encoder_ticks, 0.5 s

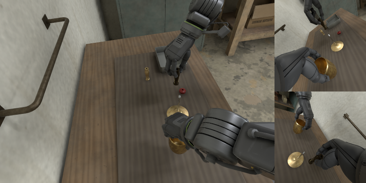R joints 112 22 -120 98 -101 37 -132, 557 6 927, 1 1 -100, 80 60 1, 11, tips 13 28 104, 20 51 105, 5 52 105, -8 35 47, -18 36 43. L joints 96 52 -110 90 113 -41 -32, 566 203 872, 0 -1 -100, -53 85 -1, 48, tips 12 -7 104, 20 -67 105, 6 -69 105, -8 -36 47, -19 -35 43. Torso joints 650. Camera 625 433 1316, 11 -66 -74, -99 -5 -10
3322,2302,685,3160,901,2474,551,11,13,28,104,20,51,105,5,52,105,-8,35,47,-18,36,43,3144,2644,795,3076,3339,1580,1683,48,12,-7,104,20,-67,105,6,-69,105,-8,-36,47,-19,-35,43,650

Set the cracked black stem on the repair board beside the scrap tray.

3292,2459,611,3174,847,2419,515,0,14,44,98,18,42,102,5,43,101,-8,35,47,-18,36,42,3145,2644,795,3076,3339,1580,1683,33,14,-34,100,18,-53,103,5,-54,102,-9,-36,47,-19,-35,43,651
